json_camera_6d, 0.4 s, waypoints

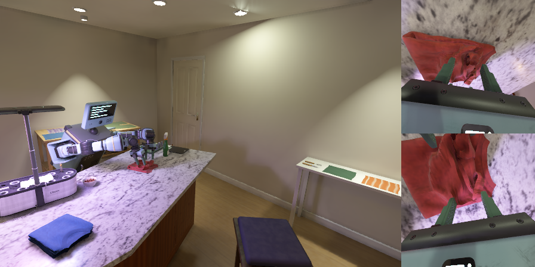R -477 240 1631, 19 90 40, 93 -4 -36, 55. L -439 210 1737, 1 99 -11, 94 -4 -34, 55. Base. Camera 727, 5 -97 -25
{"right": {"position": [-0.477, 0.240, 1.631], "rotation": [0.303, -0.442, 0.844, 0.933, -0.040, -0.356], "gripper": 0.055}, "left": {"position": [-0.439, 0.210, 1.737], "rotation": [0.347, 0.097, 0.933, 0.938, -0.043, -0.344], "gripper": 0.055}, "base": [0.000, 0.000, 0.000]}

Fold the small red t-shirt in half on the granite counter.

{"right": {"position": [-0.491, 0.240, 1.637], "rotation": [0.303, -0.441, 0.845, 0.933, -0.041, -0.356], "gripper": 0.027}, "left": {"position": [-0.452, 0.210, 1.742], "rotation": [0.347, 0.097, 0.933, 0.938, -0.044, -0.344], "gripper": 0.026}, "base": [0.000, 0.000, 0.000]}
